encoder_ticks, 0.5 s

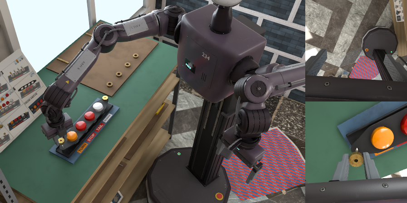R joints 92 13 -123 42 -69 25 -149, 646 -209 105, 0 0 -100, -100 -4 0, 26. L joints 14 138 2 120 -78 50 120, 341 384 408, 0 0 -100, 0 -100 0, 110. Torso joints 826. Base. Camera 889 632 1247, -44 -51 -74, -79 61 5
3099,2196,651,2525,1266,2331,348,26,2205,3623,2073,3412,1161,2612,3416,110,826,0,0,2048

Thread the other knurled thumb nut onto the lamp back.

3091,2195,650,2521,1273,2328,350,20,2205,3623,2073,3412,1161,2613,3416,110,826,0,0,2048
